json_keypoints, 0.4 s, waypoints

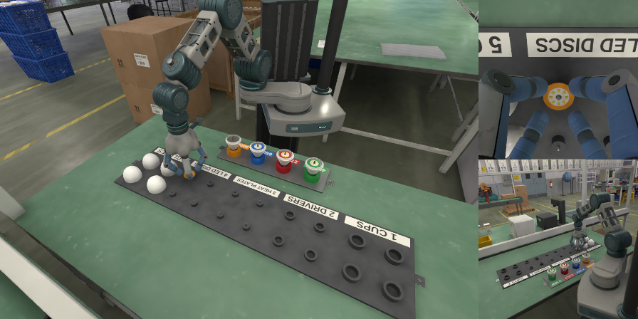R 341 -416 37, 0 0 -100, 97 23 0, 41, tips 0 -29 157, 30 0 157, 0 31 157, -29 0 157. Base. Camera 926 -264 575, -75 3 -66, 7 100 -3
{"arm": {"points": [341.0, -415.8, 156.7, 311.3, -422.6, 36.7, 370.7, -408.8, 36.7], "thumb": [0.0, -29.4, 157.4], "index": [29.8, 0.0, 157.4], "middle": [0.0, 30.5, 157.1], "ring": [-29.5, 0.0, 157.4]}, "base": [0.0, 0.0, 0.000]}

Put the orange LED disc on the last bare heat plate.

{"arm": {"points": [340.9, -415.7, 146.6, 317.6, -421.2, 26.6, 364.5, -410.3, 26.6], "thumb": [0.0, -21.8, 157.4], "index": [22.3, 0.0, 157.4], "middle": [0.0, 24.6, 157.0], "ring": [-22.0, 0.0, 157.4]}}
